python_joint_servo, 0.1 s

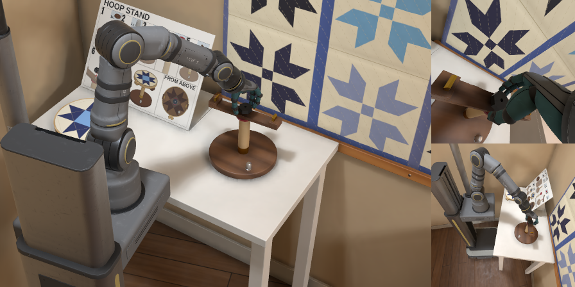R joints -4 7 -35 122 10 16 -7, 438 -205 186, -1 0 -100, 86 -52 -1, 44, tips 13 11 105, 20 68 105, 5 68 105. Torso joints 542. Base. Camera -1040 -696 1425, 70 27 -66, 37 -93 1
arm.servo_j([-0.068, 0.122, -0.609, 2.134, 0.172, 0.273, -0.122])
arm.gripper.move(0.044)
arm.move_thumb(0.013, 0.011, 0.105)
arm.move_index(0.020, 0.068, 0.105)
arm.move_middle(0.005, 0.068, 0.105)
torso.move(0.542)
base.move(0.000, 0.000, 0.000)

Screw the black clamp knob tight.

arm.servo_j([0.390, 0.150, -0.266, 2.072, 0.815, 0.464, -1.162])
arm.gripper.move(0.045)
arm.move_thumb(0.013, 0.010, 0.105)
